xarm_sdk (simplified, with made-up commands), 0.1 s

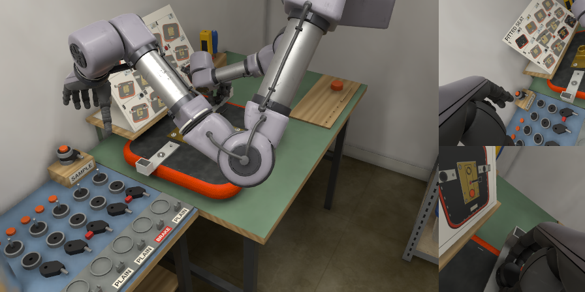R 421 -301 77, 1 0 -100, -27 -96 -1, 31, tips 13 23 124, 22 69 125, 5 69 125, -12 43 56, -28 39 51. L 475 325 405, 6 7 -100, -74 67 0, 96, tips 15 12 123, 26 -105 124, 5 -106 125, -16 -106 122, -40 -102 103. Base. Camera -11 948 893, 25 -74 -62, -95 -30 -3
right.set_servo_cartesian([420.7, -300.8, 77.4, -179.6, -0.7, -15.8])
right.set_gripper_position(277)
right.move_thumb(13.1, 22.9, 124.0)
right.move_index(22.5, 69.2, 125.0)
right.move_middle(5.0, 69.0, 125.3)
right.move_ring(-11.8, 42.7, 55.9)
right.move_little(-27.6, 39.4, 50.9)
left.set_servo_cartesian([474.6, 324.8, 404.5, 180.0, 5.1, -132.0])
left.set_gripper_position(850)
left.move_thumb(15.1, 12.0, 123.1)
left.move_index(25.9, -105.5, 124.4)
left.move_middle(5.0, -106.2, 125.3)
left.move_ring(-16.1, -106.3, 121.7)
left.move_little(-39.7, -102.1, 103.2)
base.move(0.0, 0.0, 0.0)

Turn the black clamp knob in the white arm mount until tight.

right.set_servo_cartesian([420.4, -300.7, 77.4, -179.8, 0.4, -44.3])
right.set_gripper_position(146)
right.move_thumb(19.1, 53.9, 113.0)
right.move_index(21.6, 54.5, 121.1)
right.move_middle(5.0, 54.2, 120.0)
right.move_ring(-11.6, 42.8, 55.8)
right.move_little(-27.6, 40.4, 50.9)
left.set_servo_cartesian([474.8, 324.6, 404.6, 180.0, 5.0, -132.0])
left.move_thumb(15.0, 11.9, 123.1)
left.move_index(25.9, -105.4, 124.4)
left.move_little(-39.7, -102.0, 103.2)
base.move(-0.1, 0.0, 0.0)
